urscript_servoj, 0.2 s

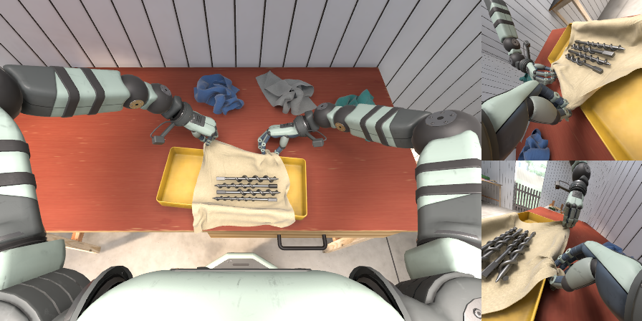R joints 85 31 48 69 -5 -52 -78, 482 -85 883, -44 37 -82, 34 91 23, 19, tips 12 23 105, 18 52 106, 3 56 105, -11 54 102. L joints 108 30 40 92 12 -27 -112, 497 101 924, 8 -1 -100, 8 100 0, 0, tips 11 -34 104, 19 -40 105, 3 -42 106, -11 -38 102. Torso joints 802. Base. Head 0 62. Camera 120 0 1516, 47 0 -88, 0 -100 0
servoj([1.4771, 0.5348, 0.8424, 1.1974, -0.0933, -0.9079, -1.3631]) # right
rq_move(196) # right
set_thumb([0.012, 0.023, 0.105]) # right
set_index([0.018, 0.052, 0.106]) # right
set_middle([0.003, 0.056, 0.105]) # right
set_ring([-0.011, 0.054, 0.102]) # right
servoj([1.8769, 0.5242, 0.7061, 1.6104, 0.2073, -0.4791, -1.9509]) # left
rq_move(255) # left
set_thumb([0.011, -0.034, 0.104]) # left
set_index([0.019, -0.040, 0.105]) # left
set_middle([0.003, -0.042, 0.106]) # left
set_ring([-0.011, -0.038, 0.102]) # left
set_torso([0.802])
set_base([0.000, 0.000, 0.0000])
set_head([0.0013, 1.0822])

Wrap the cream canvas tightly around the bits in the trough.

servoj([1.4793, 0.5384, 0.8401, 1.2019, -0.0937, -0.9077, -1.3643]) # right
rq_move(221) # right
set_thumb([0.012, 0.027, 0.105]) # right
set_index([0.018, 0.046, 0.106]) # right
set_middle([0.003, 0.052, 0.106]) # right
set_ring([-0.011, 0.049, 0.102]) # right
rq_move(253) # left
set_thumb([0.019, -0.073, 0.079]) # left
set_index([0.013, -0.016, 0.090]) # left
set_middle([0.004, -0.028, 0.097]) # left
set_base([0.000, 0.000, -0.0002])
set_head([0.0036, 1.0801])
